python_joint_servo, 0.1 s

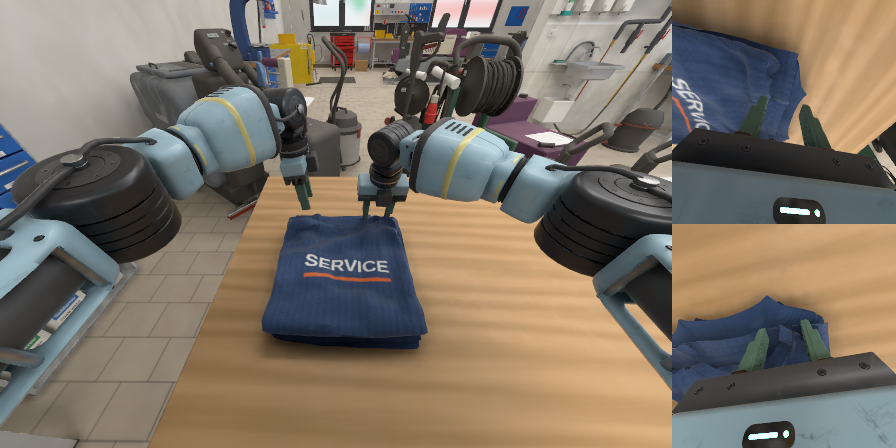R joints 123 14 -94 58 88 -82 46, 676 -107 52, 14 0 -99, -2 -100 -1, 46. L joints 127 2 -94 33 -76 90 -60, 679 73 104, -3 -14 -99, 100 -1 -3, 45. Torso joints 346. Base. Head 0 42. Camera 218 0 433, 74 0 -67, 0 -100 0
right.servo_j([2.150, 0.237, -1.639, 1.011, 1.531, -1.431, 0.797])
right.gripper.move(0.046)
left.servo_j([2.223, 0.032, -1.643, 0.570, -1.323, 1.577, -1.041])
left.gripper.move(0.045)
torso.move(0.346)
base.move(0.000, 0.000, 0.000)
head.move(-0.001, 0.733)

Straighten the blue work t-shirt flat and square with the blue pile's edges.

right.servo_j([2.143, 0.235, -1.639, 1.007, 1.528, -1.428, 0.798])
left.servo_j([2.223, 0.032, -1.643, 0.571, -1.323, 1.576, -1.040])
